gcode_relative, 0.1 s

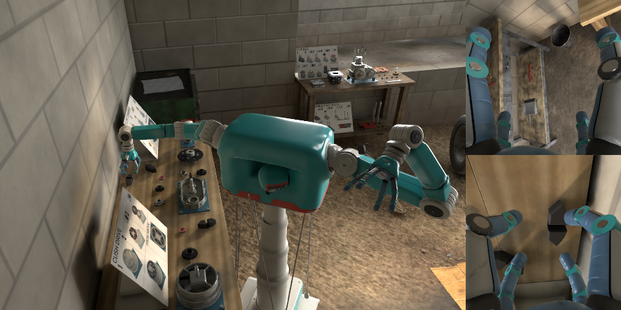R -14 -800 99, 1 -5 -100, -27 -96 5, 63, tips 0 -38 123, 38 0 123, 0 38 123, -38 0 123. L 318 377 500, 73 -31 -61, -47 -87 -13, 126, tips 0 73 123, 73 0 123, 0 -73 123, -73 0 123. Base. Camera 1219 385 1161, -77 -37 -52, -41 91 -3

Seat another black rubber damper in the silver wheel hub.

T1 G91 G1 X-5.4 Y-9.4 Z-2.3 A0.7 B0.3 C-0.6 S62.9
